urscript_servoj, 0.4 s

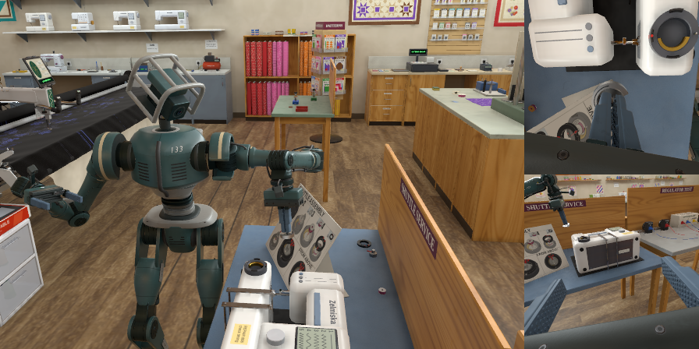R joints -9 32 42 129 -61 81 -54, 333 -266 350, 44 90 -7, 89 -42 18, 110. L joints 66 87 -49 112 -94 100 5, 387 452 299, 17 9 -98, -31 -94 -14, 4. Torso joints 404. Base. Camera 1564 464 894, -94 -7 -34, -6 100 -2
servoj([-0.1558, 0.5543, 0.7315, 2.2464, -1.0620, 1.4179, -0.9377]) # right
rq_move(0) # right
servoj([1.1530, 1.5181, -0.8597, 1.9553, -1.6337, 1.7367, 0.0812]) # left
rq_move(247) # left
set_torso([0.404])
set_base([0.000, 0.000, 0.0000])

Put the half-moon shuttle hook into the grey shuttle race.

servoj([-0.1570, 0.5527, 0.7320, 2.2465, -1.0617, 1.4188, -0.9395]) # right
servoj([1.1862, 1.2266, -0.9326, 1.8164, -1.6298, 1.7337, -0.1446]) # left
rq_move(254) # left
